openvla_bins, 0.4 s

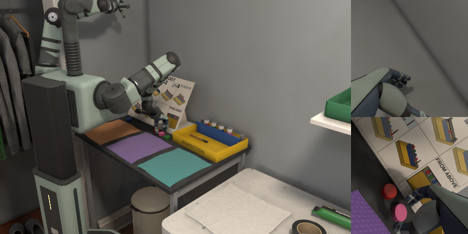R -76 71 1753, 3 92 38, 63 -32 71, 44, tips 12 11 104, 20 68 105, 5 68 105, -8 34 55. L -283 -580 1756, 26 25 93, 19 94 -30, 80, tips 12 7 104, 18 -85 106, 3 -86 105, -11 -86 102. Base. Camera 757, 0 -93 -38

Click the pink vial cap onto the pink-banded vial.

129 136 132 128 128 128 134 128 128 128 128 127 128 128 128 128 128 128 128 128 128 128 128 128 128 252 128 128 128 128 128 128 128 128 128 128 128 128 128 128 128
